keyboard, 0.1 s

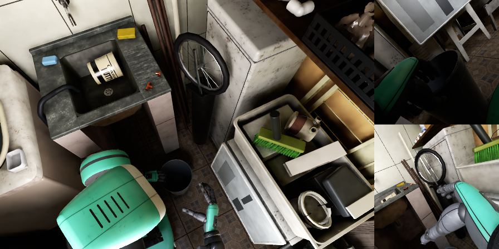R 7 880 114, -67 37 65, 58 -29 76, 96, tips 15 -12 123, 21 106 124, 4 106 125, -13 107 122, -28 104 102. L -211 1518 307, 48 88 1, -88 48 -3, 47, tips 15 -16 125, 21 -78 126, 4 -78 125, -12 -78 122, -28 -80 109. Camera 1820, -2 90 44, 100 2 0

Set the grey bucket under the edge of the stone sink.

L> d1 f11
